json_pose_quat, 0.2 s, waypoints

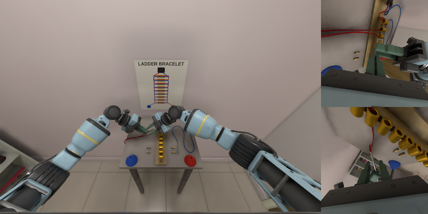R 534 63 104, 0 70 -71, -71 -50 -50, 25. L 515 88 118, 0 -71 -71, 0 -71 71, 3. Base. Head 0 40. Camera 137 0 621, 77 0 -64, 0 -100 0
{"right": {"position": [0.534, 0.063, 0.104], "rotation": [0.350, -0.855, 0.355, 0.144], "gripper": 0.025}, "left": {"position": [0.515, 0.088, 0.118], "rotation": [0.383, 0.924, -0.001, 0.000], "gripper": 0.003}, "base": [0.000, 0.000, 0.000], "head": [0.000, 0.699]}

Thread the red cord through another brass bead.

{"right": {"position": [0.534, 0.062, 0.105]}, "left": {"gripper": 0.000}}
